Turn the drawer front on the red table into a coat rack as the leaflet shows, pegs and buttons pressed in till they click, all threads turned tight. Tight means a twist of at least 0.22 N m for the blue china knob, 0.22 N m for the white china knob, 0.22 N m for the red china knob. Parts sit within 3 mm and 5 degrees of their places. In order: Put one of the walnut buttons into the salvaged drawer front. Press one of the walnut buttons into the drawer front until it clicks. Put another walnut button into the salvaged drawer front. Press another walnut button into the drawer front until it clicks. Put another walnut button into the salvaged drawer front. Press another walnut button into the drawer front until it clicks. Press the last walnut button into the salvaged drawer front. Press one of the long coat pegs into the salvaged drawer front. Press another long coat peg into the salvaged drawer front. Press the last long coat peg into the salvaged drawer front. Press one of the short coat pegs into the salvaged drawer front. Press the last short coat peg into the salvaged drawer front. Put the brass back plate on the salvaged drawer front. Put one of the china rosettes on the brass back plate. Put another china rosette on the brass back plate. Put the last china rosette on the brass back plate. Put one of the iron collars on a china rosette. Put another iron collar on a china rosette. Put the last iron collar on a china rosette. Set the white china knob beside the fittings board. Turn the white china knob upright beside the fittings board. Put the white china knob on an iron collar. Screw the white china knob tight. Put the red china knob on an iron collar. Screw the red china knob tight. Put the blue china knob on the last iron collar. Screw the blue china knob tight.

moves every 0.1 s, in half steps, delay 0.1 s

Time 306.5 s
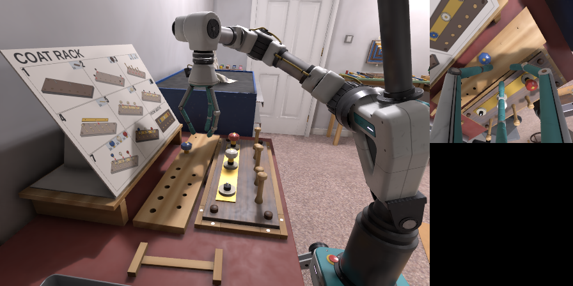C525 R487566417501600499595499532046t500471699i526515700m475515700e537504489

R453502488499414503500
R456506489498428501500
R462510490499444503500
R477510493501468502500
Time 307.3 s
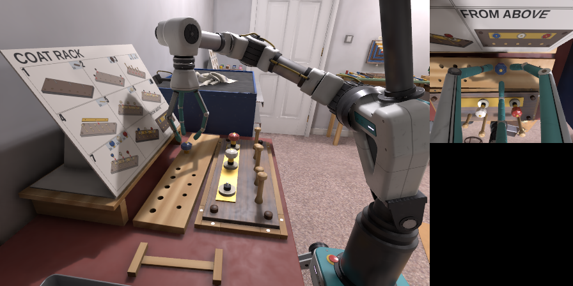C525 R476569415500600500560500580046t500471699i526515700m475515700e532508484

hold
R501498497
hold
R502506496500498500500
R506514494
R505522497
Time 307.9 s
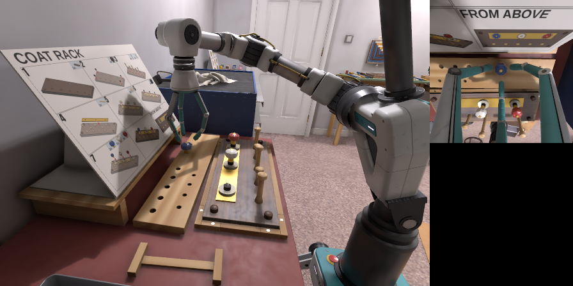C525 R477570415500600500560500580046t500471699i526515700m475515700e532508484

R503524498
R502524499
R503524498
R502520496
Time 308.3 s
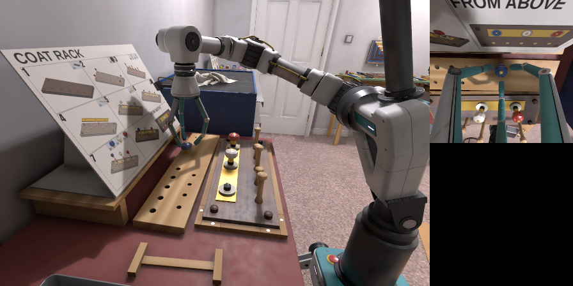C525 R477575414500600500560500580046t500471699i526515700m475515700e532511485

R501514497
hold
R502500499
hold
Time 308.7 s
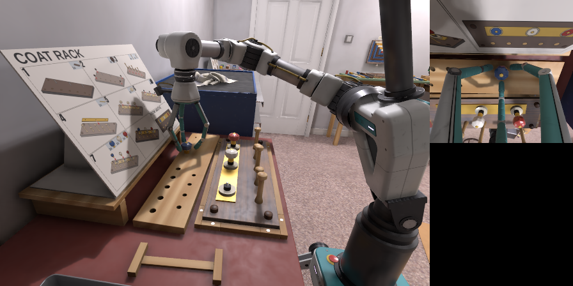C525 R477577414500600500560500580046t500471699i526515700m475515700e531512485

Rt500505500i495497500m504497500
hold
Rt500505500i495497500m504497500
Rt500505500i495497500m504498500
Rt500505500i495497500m504498500
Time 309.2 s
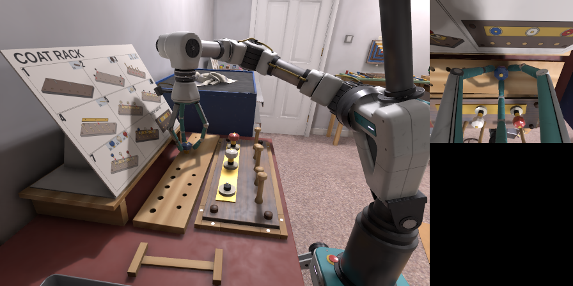C525 R477577414500600500560500580035t500476699i520512700m479512699e531512485

Rt500499500i499500500m504498500
Rt500502500i497498499m502499500
Rt500507498i492495497m506496498
Rt500510497i489493496m508495497
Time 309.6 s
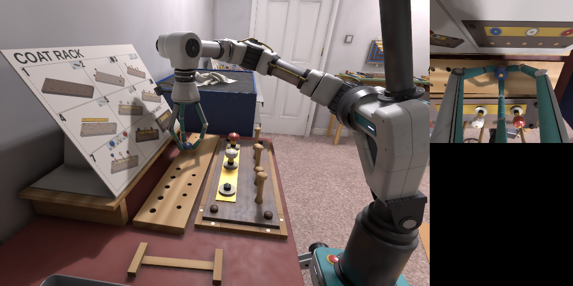C525 R477577414500600500560500580032t500477700i520511700m481511700e531512485

Rt500507498i491494497m507496497
hold
Rt500505499
hold
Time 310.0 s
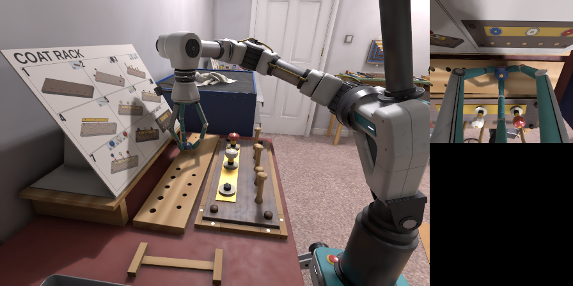C525 R477577414500600500560500580031t500478699i519511700m481511699e531512485

hold
R503488498
R505476492500498500500
R517468471500484500500
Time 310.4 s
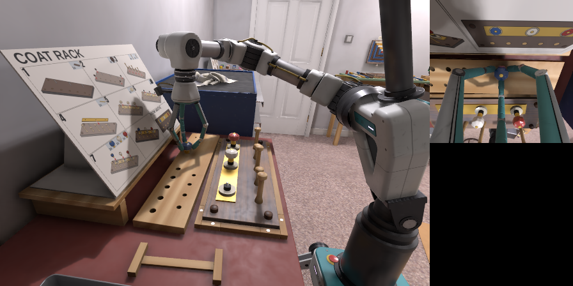C525 R477577414500600500560500580031t500478699i519511700m481511699e531511485

R534466444500466500500e493482474
R547472423501444502500
R552476412501426502500
R555482409500416500500
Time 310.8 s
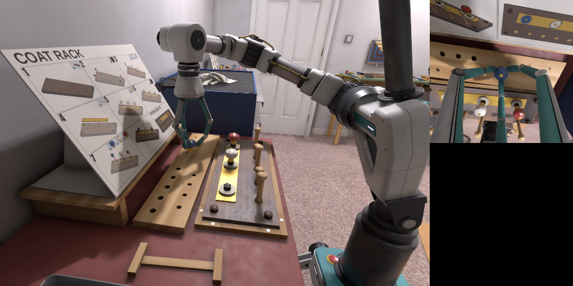C525 R483571405500600500539500592031t500478699i519511700m481511699e530508479

R555484409500412500500
R556484408500412500500t500506498i493493497m507497498
R556484408500412500500
R556484408499412498500t500507498i492493497m508496498e481500441
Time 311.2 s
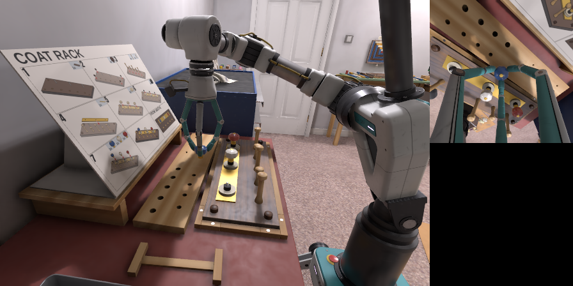C525 R492569389499600500486500599031t500478699i519511699m481511699e526507469

R555484409499410498500i491493497m509495498
R556484410500410500500t500508498i490493497
R554484411500414500500t500509498i489493497m510495497
R547488423500428500500
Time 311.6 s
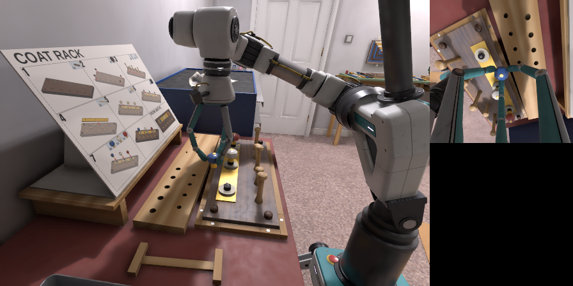C525 R502566373500600500436500577030t500478699i519511699m482511699e523507457

R537494438498444501500t500507498i490493497m508495497
R524502462498468501500t500505499i492494498m506496498
R513508483
R504506495499496498500
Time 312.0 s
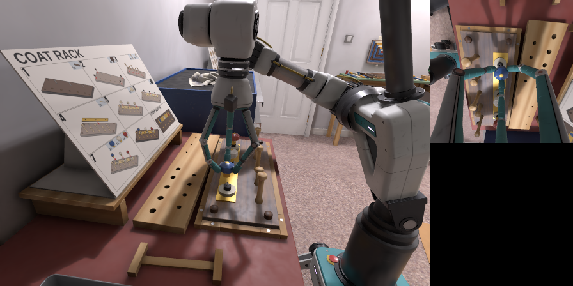C525 R508566363500600500415500553031t500478699i519511700m482511699e522508450

Rt500506498
hold
hold
R502504499
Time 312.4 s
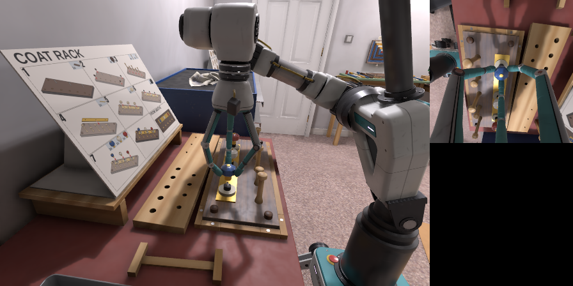C525 R508567363500600499415501552031t500478699i519511700m481511699e522508450

R501510502
R501514502501500502500
R502512499
R503510498
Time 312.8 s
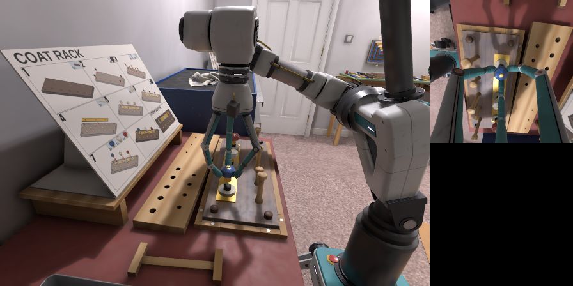C525 R508569364500600499415500552031t500478699i519511700m481511699e522509451

R502508496
R502506499
hold
hold
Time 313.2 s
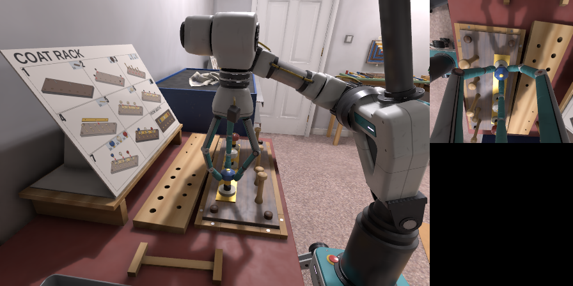C525 R508570363500600499415500552031t500478699i519511700m482511699e521510451

Rt500507499i490494497m507496498
R502498499i489494496
Rt500511497i486492495m511493496
R502500499500502500500t500517495i479487492m518489493
R502502499500512500500t500519494i476486491m521488492
R502502499500550500500i476486490e504488500
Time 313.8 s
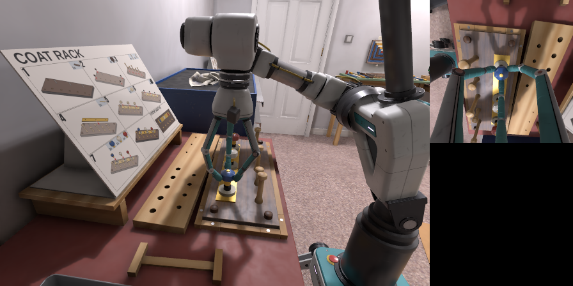C525 R508571363500600499416500554029t500479699i519510700m483510699e521510451

R502502499502592499500
R502502499502622499500m520487492
R502502499500632500500
R500500500500634500500e510476501
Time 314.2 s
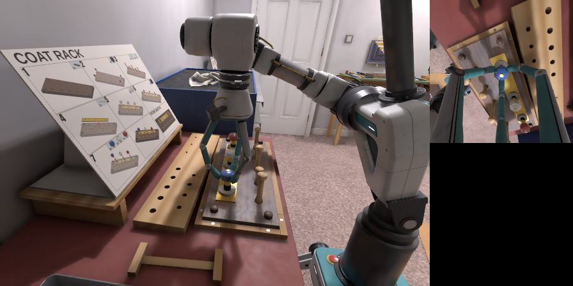C525 R508571363500600500465500594029t500479699i518510699m482510699e523506451

R502500499500634500500
R502502499500636500500e513470499
R502502499500636500500
R502500499500636500500
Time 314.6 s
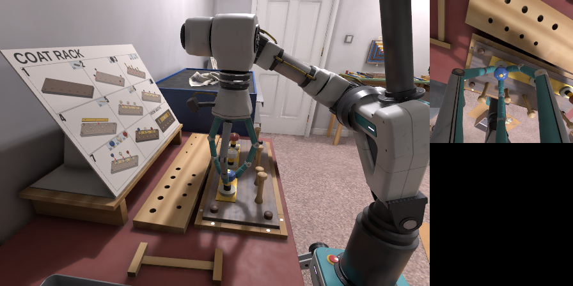C525 R508571363500600500545500589029t500479699i518510699m482510699e526500451

R500500500500634500500e518466499
R500500500500634500500
R500502500500636500500
R502502499500636500500
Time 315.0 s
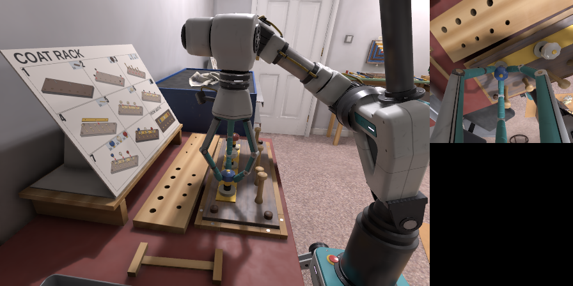C525 R508571363500600500593500537029t500479699i517511699m481510699e528495451

R500500500500636500500i479485492m522488492e522464489
R502500499499634498500
R502500499499636498500
R500500500500636500500e527460484
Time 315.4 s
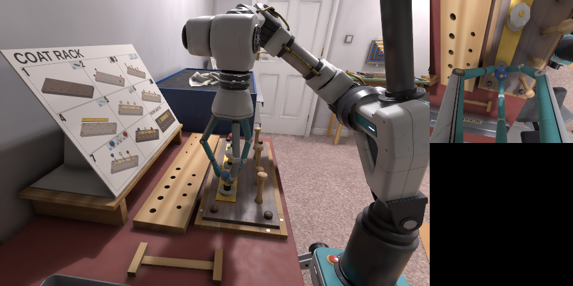C525 R508571363500600499585500448029t500479699i518511699m482510699e534486449

R500500500502628499500
R502500499502588499500t500517495i478484491
R502502499500546500500
hold
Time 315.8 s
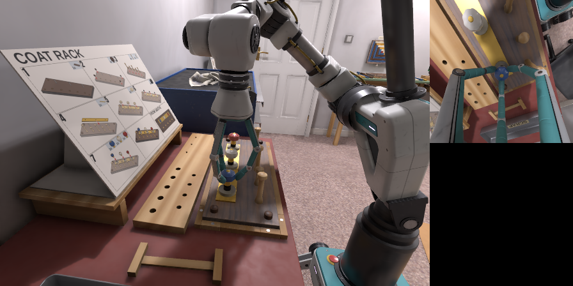C525 R508571363500600500543500410029t500480699i518511699m482511699e537481447

hold
hold
R503502501500498500500t500513496i483489493m516490494
R503500501500494500500t500504499i494496498m506496498
R502498499t500499500i501500500m499500500
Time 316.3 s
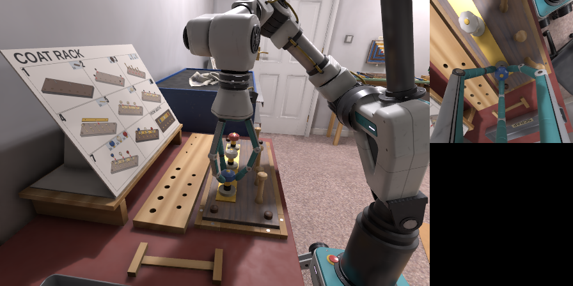C525 R508571363500600499540499408029t500480699i518511699m482511699e538481447

R502496499502486499500t500498500i501500500m499500500
R502496499500452500500t500498500i502500500m499501500
R502496499501412502500t500498500i502500500m499501500
R502496499501384502500t500497500i503501500m498502500e472538512
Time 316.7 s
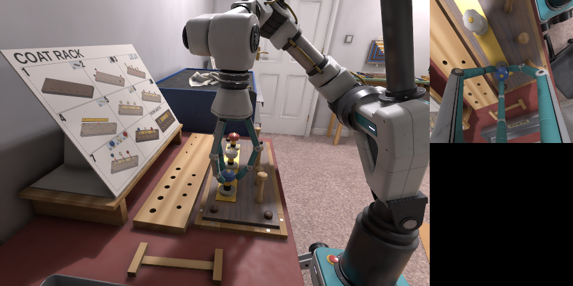C525 R508570363500600499556499417034t500477699i520512700m479512699e536483448

R502498496501374502500
R502498496500372500500
R501498497500372500500t500499500i501501500
R502498499501374502500i501501500m499500500e475542508
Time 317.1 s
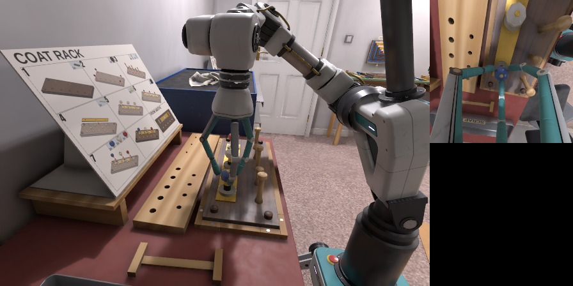C525 R508570363500600499598500480039t500475699i523513700m478514699e531491450

R503498498501374502500t500499501
R503498498501372502500t500499501e478536506
R501498497501372502500
R501500497500372500500
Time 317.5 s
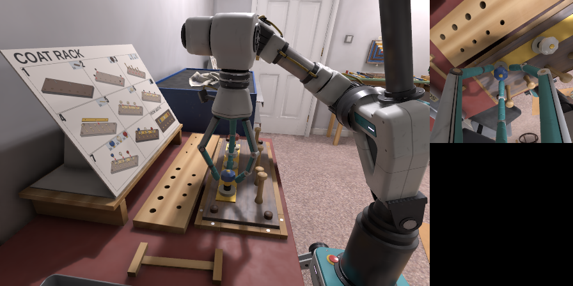C525 R508570364500600499584500555041t500473700i524514700m477514699e527497451

R502500496500372500500
R502500499500372500500e484534505
R502498499501372502500
R502498499501372502500
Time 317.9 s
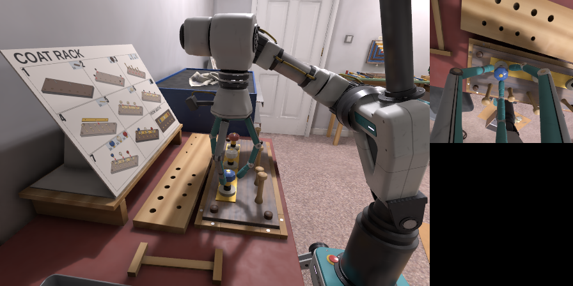C525 R508570364500600499520501598041t500473700i524514700m477514699e525502451

R501498497501372502500
R501498497500372500500
R503498498501372502500
R503498498501372502500e490526499
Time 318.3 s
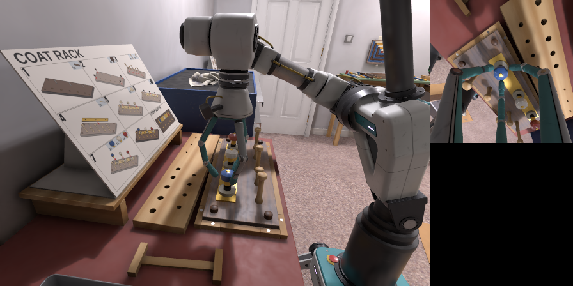C525 R508570363500600499444501583042t500473700i524514700m477514699e522508451

R502498499501372502500
R501498497500372500500
R501500497500372500500
R502500499500372500500
